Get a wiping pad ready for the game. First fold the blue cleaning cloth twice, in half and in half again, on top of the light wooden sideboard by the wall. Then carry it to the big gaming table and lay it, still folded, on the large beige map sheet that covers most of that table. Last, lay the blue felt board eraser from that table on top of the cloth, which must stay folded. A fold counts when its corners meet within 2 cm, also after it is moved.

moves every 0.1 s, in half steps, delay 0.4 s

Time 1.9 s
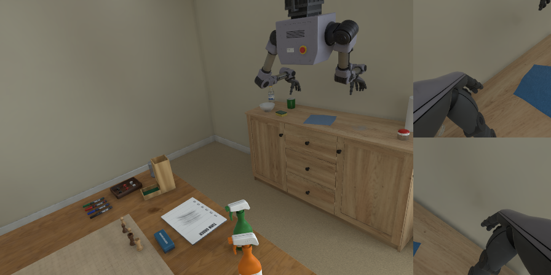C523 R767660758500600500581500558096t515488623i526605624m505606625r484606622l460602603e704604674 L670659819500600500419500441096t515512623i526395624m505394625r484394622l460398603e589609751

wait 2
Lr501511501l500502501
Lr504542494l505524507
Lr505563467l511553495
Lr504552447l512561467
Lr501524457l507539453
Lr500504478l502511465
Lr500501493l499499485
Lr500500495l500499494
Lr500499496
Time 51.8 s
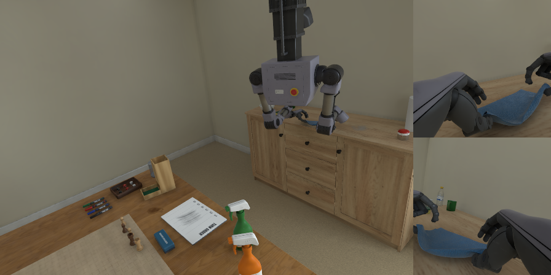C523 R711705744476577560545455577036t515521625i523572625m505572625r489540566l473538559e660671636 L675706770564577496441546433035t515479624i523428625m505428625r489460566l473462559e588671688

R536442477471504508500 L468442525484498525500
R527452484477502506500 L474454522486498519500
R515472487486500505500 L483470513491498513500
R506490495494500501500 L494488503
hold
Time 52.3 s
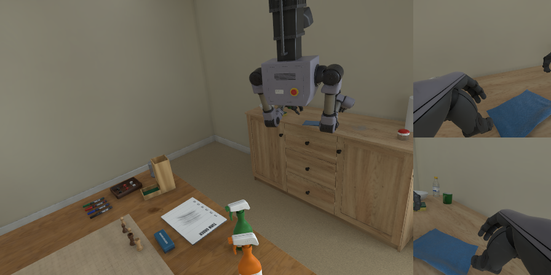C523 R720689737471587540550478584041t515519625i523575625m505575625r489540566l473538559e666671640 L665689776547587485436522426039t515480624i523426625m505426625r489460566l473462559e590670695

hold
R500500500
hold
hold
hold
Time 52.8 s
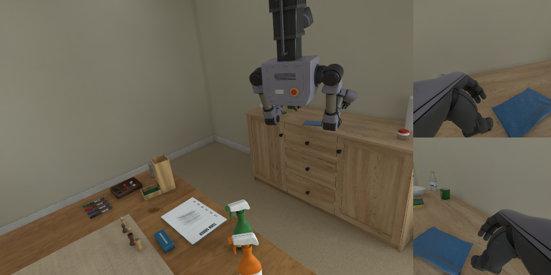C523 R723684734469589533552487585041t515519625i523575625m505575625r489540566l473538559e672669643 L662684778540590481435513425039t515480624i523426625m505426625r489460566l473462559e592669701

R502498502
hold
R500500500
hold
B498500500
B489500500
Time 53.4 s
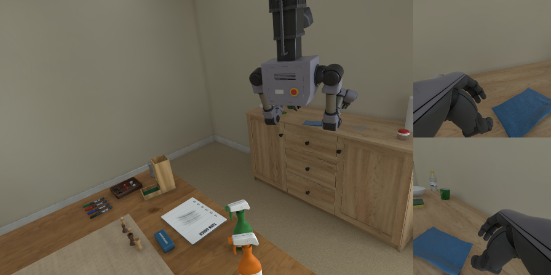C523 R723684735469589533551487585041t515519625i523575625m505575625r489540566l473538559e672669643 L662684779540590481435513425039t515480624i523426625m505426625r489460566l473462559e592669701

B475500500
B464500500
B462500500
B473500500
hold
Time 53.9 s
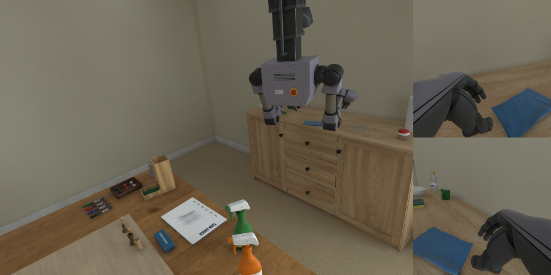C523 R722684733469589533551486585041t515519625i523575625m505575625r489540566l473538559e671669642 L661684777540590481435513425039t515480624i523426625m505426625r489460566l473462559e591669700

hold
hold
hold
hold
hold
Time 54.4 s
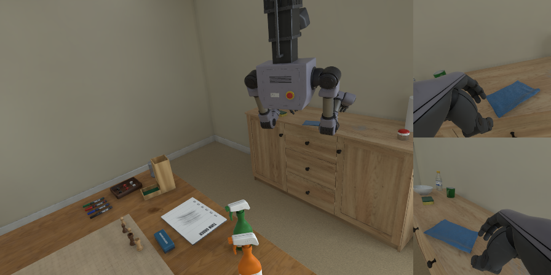C523 R713684721469589533551487585041t515519625i523575625m505575625r489540566l473538559e662669630 L652684765540590481435513425039t515480624i523426625m505426625r489460566l473462559e582669688

hold
hold
R504516522494500496500t500502500i500499500m500499500 L519514510501500506500t500499500m500501500
R508530549489500491500t500504500 L542530522505500512500t500496500i500504500m500504500
R514540569487498487500t501515497i500494499m500494498r500500498l500500498 L561540533509502517500t500495500m500505500
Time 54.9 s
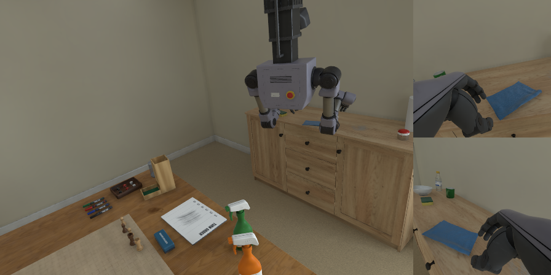C523 R714684722469589533551487585041t515519625i523575625m505575625r489540566l473538559e663669630 L653684766540590481435513425039t515480624i523426625m505426625r489460566l473462559e583669688

R516546576483498485500t500503500i500498500m500498500r500500501l500499500 L567548538508502521500i500504500m500505500
R513554579481500484500t500503500i500496500m500496500r500500501l500500501 L571552536508500521500t500497500i500504500m500505500
R513552583483500485500t500500501i500497500m500497501l500500501 L571550538510500521500t500496500i500504500m500505500
R514552577483500485500i500496500 L569550536510500521500t500497500i500504500m500505500
R512550571483500485500t500503500i500496500m500496500 L563550533510500521500t500497500i500504500m500505500
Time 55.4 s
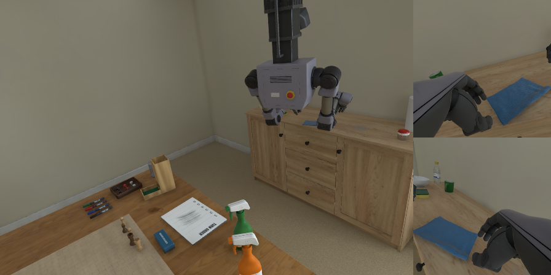C523 R716691732475593525550490586029t515528623i523571625m505571624r489540565l473538559e662666639 L662691771531594484434510426032t515476624i523429625m505430625r489460566l473462559e591666691

R509544555485500485500i500497500m500495500 L548546522508500519500t500497500i500504500m500504500
R503540536489500485500i500496500 L531540513509500515500t500497500i500504500
R498542520489502485500t500506498m500498499r500500499l500500499 L522540504511500515500t500497500
R497538514491500487500t500500501i500500501m500499500r500500499l500500501 L516536501509500513500t500501500i500499500
R499522510495500492500t501500500i500501500l500500501 L508522501505500508500t500495499i500502499m500503499r500500499l500500499
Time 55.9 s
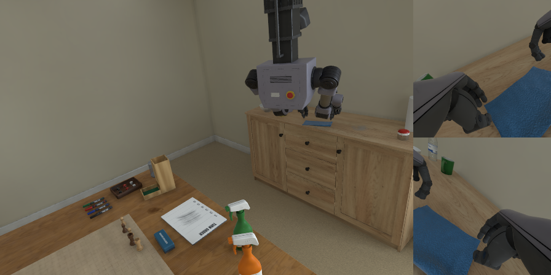C523 R720705752487599509548498587023t515529624i522567625m505567625r489540566l473538559e667653660 L679705781513599491432502427021t515472624i522435625m505437625r489460566l473462559e608654701

Rt501505499i500497499m500496499r500500499l500500499 L502508502t499500500i500501500m500500501r500500501l500500501
Rt500499500i500499500m500500501r500500501l500500499 Lt500499500i500499500m500501500r500500501l500500501
Rr500500501 Lt501494499i500502500m500503499r500500499l500500499
Rm500502501l500500501 Lt500500501i500500501m500499500r500500499l500500499
Lt500499500i500500501m500499500
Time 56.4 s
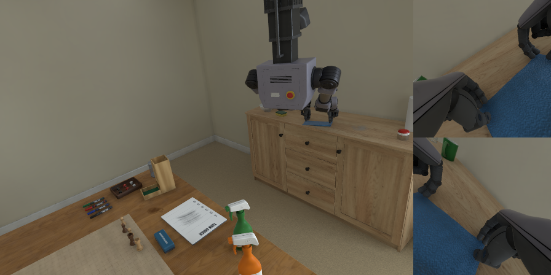C523 R721713756497600501548500587018t515531624i522565625m505563625r489540565l473538560e669645668 L683713782502600497432499427014t515469624i522438625m505440625r489460565l473462559e615646706

Lt499502501m500497501r500500501l500500501
L498500500
Li500501499
hold
hold
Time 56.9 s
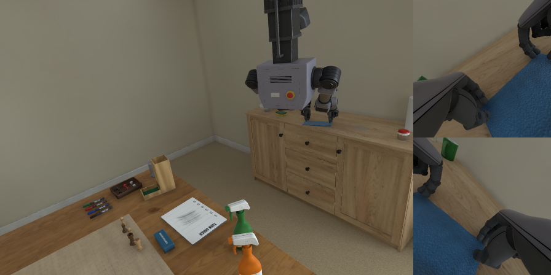C523 R721713756497600502549500587018t515530624i522564626m505563625r489540566l473538560e669645668 L683713782502600498432499427013t515467624i522438626m505440625r489460565l473462559e615646706

R498500498
R496502496 L498502498
R496504496 L498504498
R498504498 L498506498
R500504500 L500504500
R502504500 L500506500
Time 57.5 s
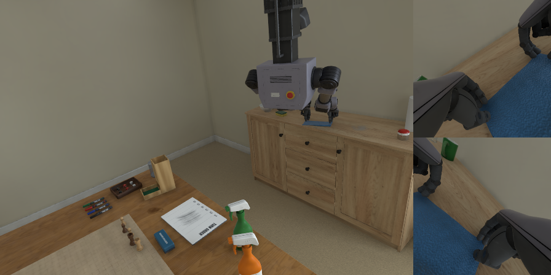C523 R720713756497600502549500587019t515530624i522564626m505563625r489540566l473538560e669646668 L682713782502600498432499427013t515468625i522439625m505439626r489460566l473462560e615646706

R500504500 L500506500
R500506500 Lt501500500
L498506498
Rt500501500 Lt501499500
hold
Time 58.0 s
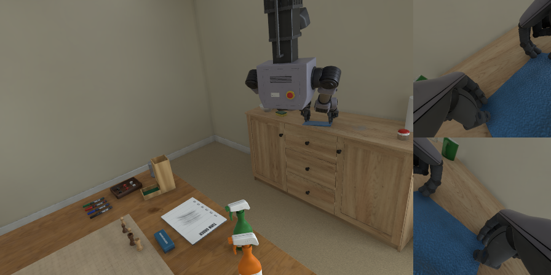C523 R720714755497600502549500587019t515530624i522564626m505563625r489540566l473538560e669646667 L682714782502600498432500427014t514468625i522439625m505439626r489460566l473462560e615646705

R500504498 L500506500
R502506502i500499500 L502504502t500497500i500501501m500502500
R504506504t501508498i500496499m500496499r500500499l500500499 L502504502t501493498i500501500m500503499r500500499l500500499
R504504502t502518494i499491497m500492496r500500497l500500497 L502506502t501484495i500506498m500507497r500500497l500500498
R502504502t503528489i499486495m500487494 L502504502t502477491i499511496m500511495l500500497
R503502506t503526488i499487495m500488494r500500497 L502504504t503474488i499513495m500513494r500500497
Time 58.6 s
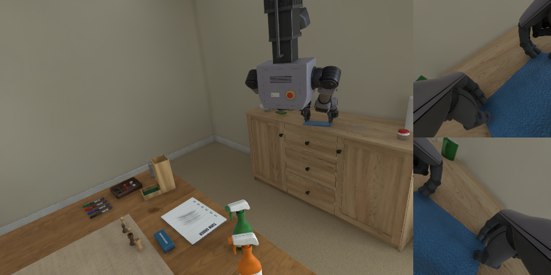C523 R720714756497600502549500587019t515530624i522564626m505563625r489540566l473538560e669646667 L682714782502600498432499427014t515468625i522439625m505439626r489460566l473462560e615646706

R503502506t502518492m500492497r500500497l500500498 L503502506r500500497l500500498
R504502504i499489496l500500498 Lt503482491i499511496m500508496l500500498
Rt502517492i499488496m500493497r500500497l500500498 L500504500m500508496r500500497l500500498
R500504500t502517491i499486495m500491496r500500497l500500498 Li499512495r500500497l500500498
R500500500t502518491l500501498 L500500500t500509505i500498502m500497504r500500505l500500504
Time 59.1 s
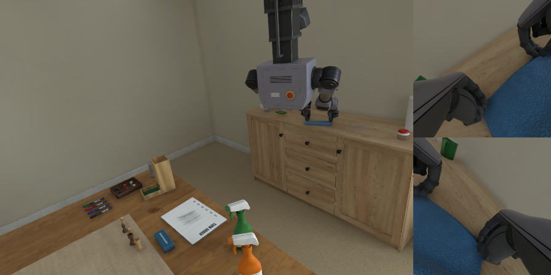C523 R722715757497600502549500587000t516546619i521557624m505554621r489540563l473538557e671643669 L683715783502600498432499427000t515452620i521445624m505448622r489460563l473462557e616644708

Ri499486495r500501497l500501498 Lt500506505i500501502m500499504
Rt503519491m500491496l500501498 Lm500501502r500500506
Ri499485494l500501498 Lt500499501i500505500m500504500
R498502498i499484494m500490496r500501499 L498504498t500496500i499506499m500505500
Rt502517491i499483493r500502499l500501499 Li499507499
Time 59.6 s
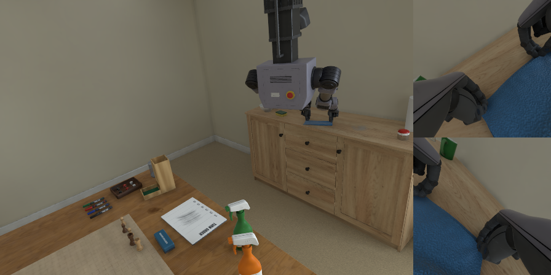C523 R722715758497600502549500587000t516547620i521557624m505552622r489540558l473538554e672642670 L684715784502600498432500427000t515454622i521444625m505448624r489460562l473462557e616643709

Rt502518491l500501499 Lt500493498m500504498
Ri499483493m500490495 Lt502480492i499513495m500509495r500499498l500500498
Lt504468484i498519492m500515491r500500497
Rt503519490i499482493m500489494 Lt505467482i498520491m500516490l500500497
Lm500514491r500500497
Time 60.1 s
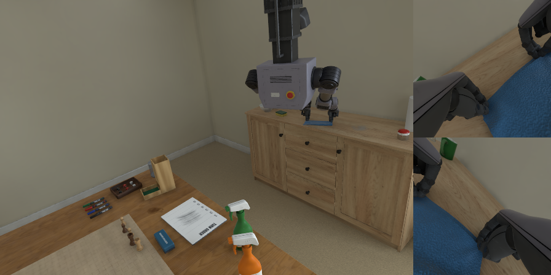C523 R722714758497600502549500587000t516549620i521557625m505551623r488543556l472540551e672642670 L684714784502600498432500427000t515457625i521447626m505452626r489460566l473462559e616643709

Lt505468483r500500497l500500498
Ri498481492m500488494 Ll500500498
R498500498t503520490 Lr500500497l500500498
R498494498 Ll500499498
R498486500t503521489m500488493 Lr500499497l500499498
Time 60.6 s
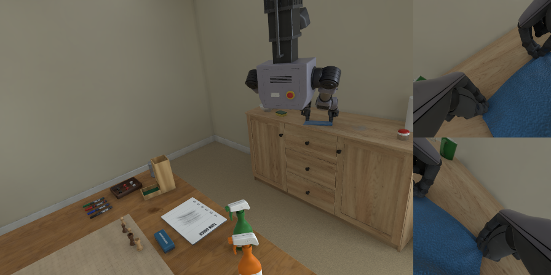C523 R722714758497600502549500587000t516549620i521557626m505551624r488543556l472540551e672642670 L684714784502600498432500427000t515453624i521448626m505454624r489460562l473462556e616643709

R500482500i498480492 Ll500499498
R502480500 Lr500499498l500499498
R500482498 Lr500499499
R500488500 Lr500499499l500499499
R500496500m500488493 Lr500499499
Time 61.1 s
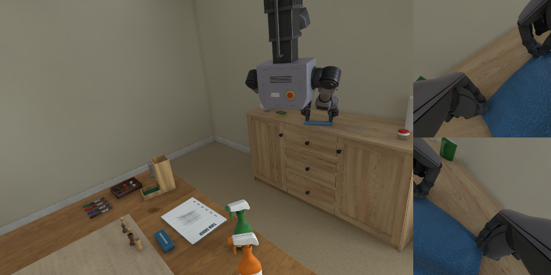C523 R722713758497600502549500587000t516549621i521557626m505550624r488543556l472540551e671643670 L684714784502600498432500427000t515453624i521448626m505454624r489460558l473461553e616643709

Lr500499499
hold
hold
R500506498
R498514498
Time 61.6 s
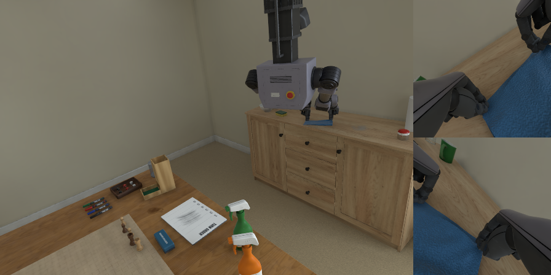C523 R722709758497600502549500587000t516549621i521556626m505550624r488543556l472540551e670644669 L684714784502600498432500427000t515453624i521448626m505454624r488458556l472460551e616643709

R498518498
R498518498
R500514500
R500510500
R500506500
hold
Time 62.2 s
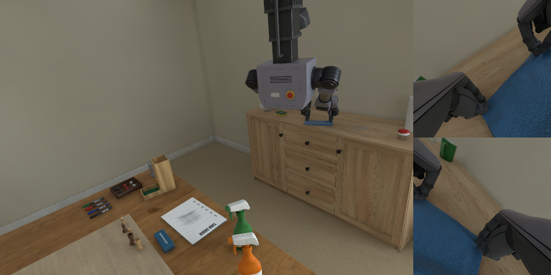C523 R722712758497600502549500587000t516549621i521556626m505550624r488543556l472540551e670644669 L684714784502600498432500427000t515453624i521448626m505454624r488457556l472460551e616643709

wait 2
R498502500 L498504498500500500500
R498504500 L498506498502500498500
R500506500502500498500
R500506498t503521489 L498506496502500498500
L498506496502500498500
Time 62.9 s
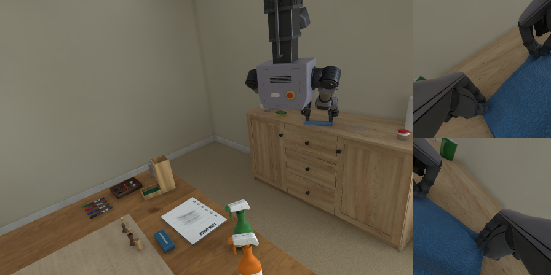C523 R722714758497600502549500587000t516549621i521556626m505550624r488543556l472540551e671643670 L684714784502600498432500427000t515453624i521448626m505454624r488457556l472460551e616643709

R498506498 L496506496502500498500
R498504498t502517491i499484493m500491494r500499501l500500501 L498506496502500500500t504474487i499517493m500510493r500500501l500500501
R498500498t500503498i499493497m500499498r500499505l500499504 L498504498t502491495i499506497m500500497r500501505l500501504
Rt499490503i500501499m500506501r500497509l501498506 Lt501507500i500496500m500490501r500503507
R498500498t499486503i500501499m500507501l500499505 L498504498t500510500i500498498m500489501r500501506l501502506
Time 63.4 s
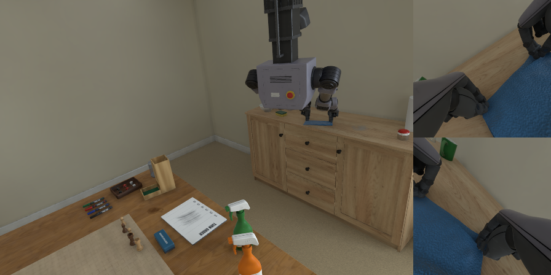C523 R722714758498600503549498587000t516549621i521556627m505550624r488543556l472540551e671643669 L684714784504600500432503427000t515453624i521448626m505454624r488457556l472460551e615645707

R500498498t498484504i500501499m500508502r500499505l500499505 Li501493499r500501506l500502505
Rt498489502r500500503 Lt500506501
R500500500t499497501m500501500 Lt500506502l500500502
Ri500501500m500501500r500500501 Lt500507502i500498501m500497501
R498502498t501500500i500502500m500501500 L496504496t500509501m500496501
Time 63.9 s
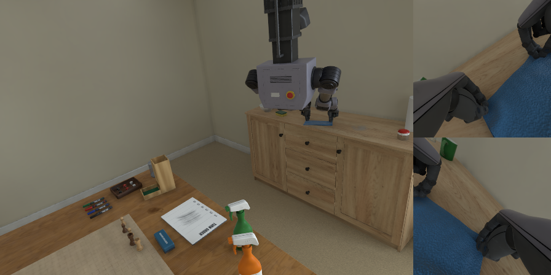C523 R722714758498600503549499587000t516543623i521557626m505555625r489540564l473538556e671643669 L684715784504600501432504427000t515458624i521446626m505446625r489460562l473461555e615645706

R496504496t501501500i500501500m500501500 L495506494t500507501i500501500m500499500
R495506494t500497500i500504500m500503500 L495506492t500510501i500498500m500497500
R495508492t500499500i500501500m500500499 L495506492t499508501i500500499m500498500
R495508492t500494500i500503500m500503500 L493508489t499511501i500496500m500495500
R493508491t500495500i500500501m500501500 L493508489t499508501i500499500m500499500
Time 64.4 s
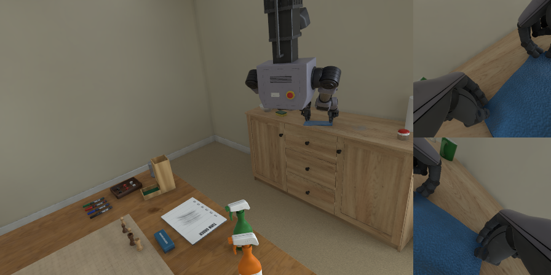C523 R722714758498600503549498587010t515534625i521559625m505559625r489540566l473538559e671644669 L684714784504600501432504427008t515464624i522440626m505441625r489460566l473462560e615646706

R493508489t500490500i500504500m500504500 L493508489t500511500i500496500m500496500
R493506489t500492501i500501500m500501500 L493508489t500509500i500499500m500499500
R493508489t500489501i500505500m500505501 L491508489t500512500i500495500m500495500
R493508489t499491501m500502500 L493508489t500509501i500497500m500497500
R493508489t499487501i501507500m500506500 L493508489t500511501i501494500m500494500
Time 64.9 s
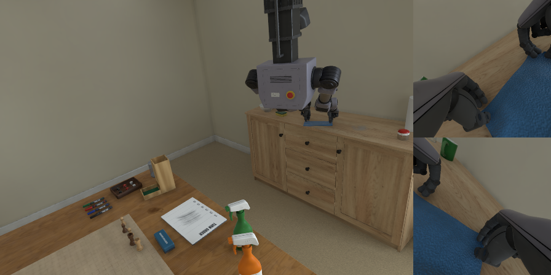C523 R721714757498600503549498587013t515534624i522562625m505562625r489540566l473538559e669645668 L683714783504600501432504427018t515470624i522437625m505437625r489460566l473462560e614648704

R493508487t499485501i501509500m500509500 L493508487t500511500i501494500m500495500
Rt499485501i501508500 L493508489
R495510492t500488500i500503500m500504500 L495508492t499508500i500498500
Lt499505501
Rt500501500m500499500 Lt499502501
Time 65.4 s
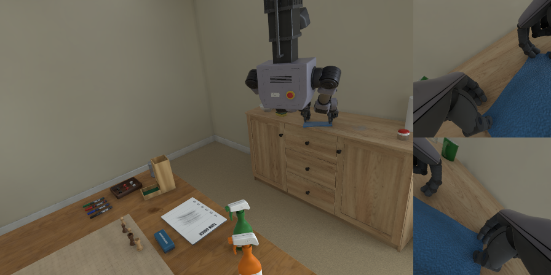C523 R720714755498600503549498587024t515527623i522566625m505565625r489540566l473538559e668648666 L682714781504600501432504427031t515478624i522433625m505432625r489460566l473462560e613649702

Rt500511499i500496499m500496499r500500498l500500499 Lt499501501
Rt500502501i500499500m500499500r500500499l500500501 Lt499500501
Rt500505501 Lt499499501
Rt500506500i500498500m500498500l500499500 Lt500498501
Rt501515498i499493499m500493499r500500498l500500497
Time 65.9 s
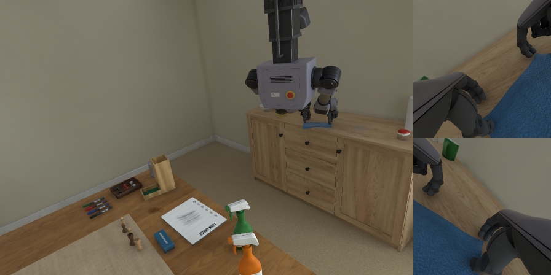C523 R719714755498600503549499587043t515516624i523573625m505573625r489540566l473538559e667648666 L681714781504600501432503427041t515484624i523428625m505428625r489460566l473462560e613650702

R498508496502500498500t501517496i499491498m500492498r500500497 L498510498502500498500t500497500i500501500m500501500
R500506500508500495500t501511498i500494499 L502508502506500495500t500497500i500499500m500499500
R504504502513500491500m500498500r500500498l500500499 L503506506513500491500t500495499i500501500m500501500
R504504504513500489500t500497502i500502501m500502501r500500501 L505506508515500489500t500494499m500501500
R504504504513500491500t499492503i500505502m500505502r500500504l500500503 L509506509513500489500t500498500i500500501m500501500
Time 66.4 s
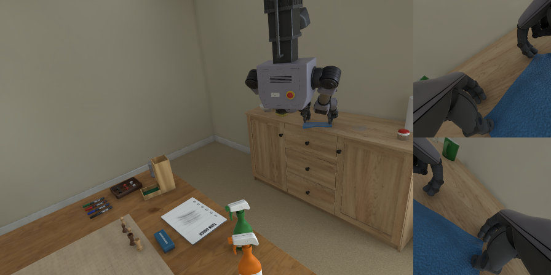C523 R719714754498600502549499587032t515522624i522569625m505569625r489540565l473538559e667648666 L681714780504600501432503427039t515483625i523428625m505428625r489460566l473462560e613650701

R504506504t499491503 L509506511t500496500i500503500m500503500
R506508504t499496502i500501501m500501501 L509506513t500496500i500505500m500504500
R506510504i500499500 L509506513t500495500
R506510504t499502500i500497499m500498500 L509504513t500495500i500505500m500504500
R506508502t500503500m500499500 L509504513
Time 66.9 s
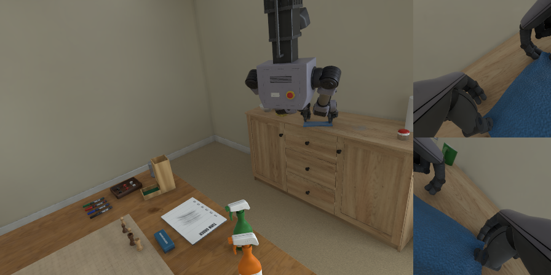C523 R720714756505599512548488587020t516531623i522565625m505565624r489540564l473538557e665651663 L683714783510599509433514427036t515480624i523429625m505429625r489460566l473462560e612651700

R506506504t501508498i500495499m500497499r500500499l500500499 L511504515t501496500i500504500m500504500
R506504504t500501500i500499500m500498500r500499500l500499500 L511504515t501496500
R506504504t500501500m500499500r500499500 L507502513
R504502502t500509498i500497499m500495499r500500499l500500499 L503502506t500496500
Rt502519493i499491497m500491496r500500497l500500497 Lt500497499i500503499m500502499
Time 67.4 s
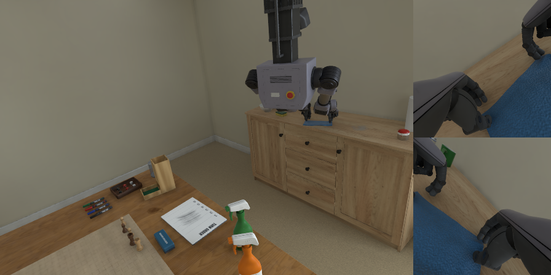C523 R722714758505599512548487587023t515528624i522565625m505566625r489540566l473538559e667649665 L686714787511599510433515427025t514475624i522435626m505435625r489460566l473462560e614647706

Rt502520493i499490497m500490496 Lt500501500i500500499m500501500
R502500500t501511496m500494498r500500497l500500497 Lt500501500i500501500m500499500
Rt500500501i500499500m500499501r500500497 Lt500497500i500501500m500501500l500500499
Rt499498502l500500498 Lt501491498i500504499m500504498r500500497l500500497
Rt499496503i500500501m500501502r500500497l500500498 Lt501489497i500506498m500506498
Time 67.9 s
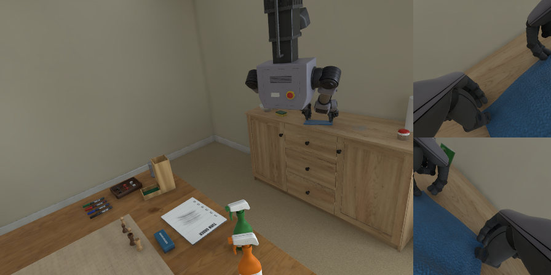C523 R723714759505599512548487587006t516539622i522560624m505560624r489540565l473538558e668647666 L688714789511599510433515428016t515469624i522438625m505438625r489460566l473462560e616642710

Rt500496502m500501501l500501498 Lt500502501i500497501m500498501r500500501l500500501
Rt500495502m500501501r500501497l500501498
Rr500501499
Rt499495502i500501501m500501501r500502500l500501500 L498494498t499506501i500496500m500496500
Rm500502501r500501502l500500502 L496484496496502500500t500508501i500495500m500495500
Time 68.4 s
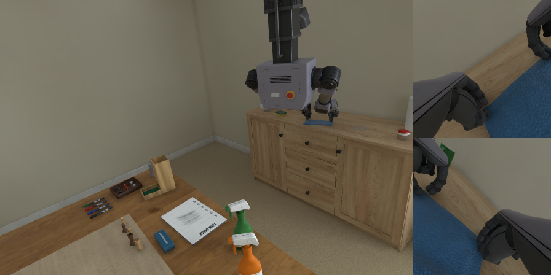C523 R723714759505599513548487587000t516545621i521557624m505556623r489540560l473537554e669647666 L687714789511599510433515428005t516462622i521442624m505442623r489460564l473462557e616642710

Rt500496501r500500503l500500503 L493484491492504497500t500504500i500498500m500498500
Rr500499503 L489488489490504495500t500504500i500496500m500496500
Rt500493501i500503500m500503500r500499506l500499505 L485498483488504495500t500501500i500498500m500498500
Rt499491501i500505500m500504500 L486502481486504497500t500504500i500495500m500495500
Rt499491501 L491500487490504497500t500507500i501493500m500493500
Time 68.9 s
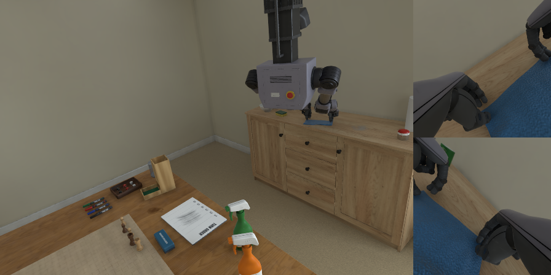C523 R723714759505599513548487587004t515539623i521558625m505557625r488541559l473539553e669647666 L687713789511599509433515428020t515471624i522436625m505435625r489460566l473462559e616644709

Rt499492501 Lt500506500
hold
R500500500t500495501 Li500499500m500499500
hold
Rt500497501
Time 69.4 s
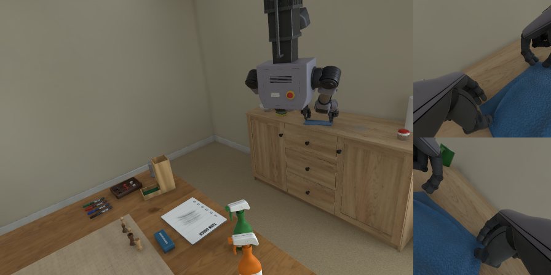C523 R723714759505599513548486587013t515534624i522561625m505561625r489540565l473538559e669647666 L685711785515599500431510429029t515475625i522431625m505431625r489460566l473462559e612648706

hold
Rt500499501
hold
L495502494496500500500t500504500i500497500m500497500
Rt500500501 L489504487492502497500
Rt500501500 L489510487492504495500t500503500
L493516491
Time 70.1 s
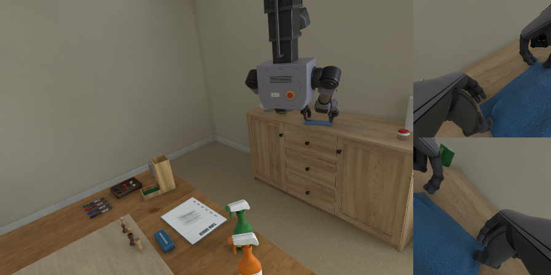C523 R723713760505599513548487587019t515529625i522563625m505562625r489540566l473538559e669647667 L684711785516599499430510429039t515480625i523426625m505426625r489460566l473462559e612648706

L496514496498500500500
hold
Rt500501499 L500502498
hold
hold
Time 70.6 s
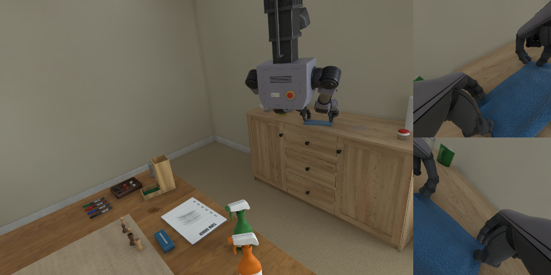C523 R723713759505599512548487587018t515530625i522563625m505562625r489540566l473538559e669647667 L682713782518598494429509430045t515483625i523423625m505423625r489460566l473462559e610650705

R500502498
hold
hold
Lt500501500
Rt501500500
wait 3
Lt501502500
hold
Rt500500501
hold
Rt499500501
hold
hold
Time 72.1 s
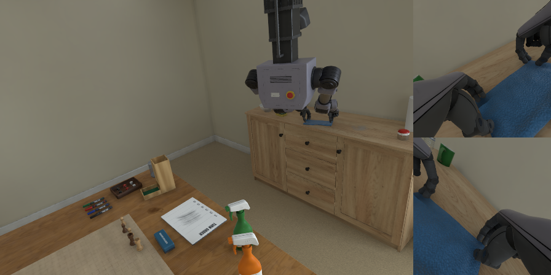C523 R723714759505599513548487587016t515531624i522563625m505562625r489540566l473538559e669647666 L683714782517598494429508430046t515484624i523423625m505423625r489460566l473462559e610650705

L498500498t500497500i500503500m500503500
L496500496t500494500r500500499
L496502496t499499500i500501500m500501500r500501500
Rt500499499 L496502496t500497500i500503500m500503500
L494502496t500496500i500505500m500505500
L495502494
L494502496t500496500i500505500m500505500r500499500
L496502496t499497500i500505500m500505500
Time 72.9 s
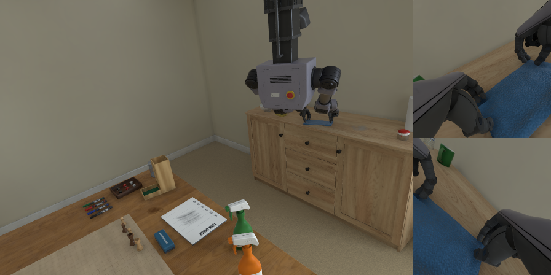C523 R723714759505599513548487587016t515532625i522563625m505562625r489540566l473538559e669647666 L682714781517598494429508430041t515481624i523425625m505425625r489460566l473462559e610651704

L494502496t500497500i500505500m500505500
L495502494502500498500t499497500i500505500m500505500
L495502494t500497500i499505500m500505500
Rt500499501 L495502494502500498500t500497500i500505500m500505500
L494502496504500498500t500498501i499506500m500505500
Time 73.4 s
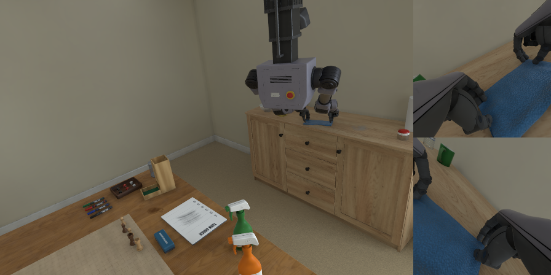C523 R723714759505599513548487587016t515531624i522563625m505562625r489540566l473538559e669647666 L681714780517598494429508430026t515474624i522433625m505433625r489460566l473462559e609653703

L495502494504500496500t500498501m500504500
L495502494504500496500t499497501i499506500m500505500
L493504493t499496500i499506500m500505500
L494504496502500498500t499495500i499507500m500505500
Lt500495500i499507499m500506500
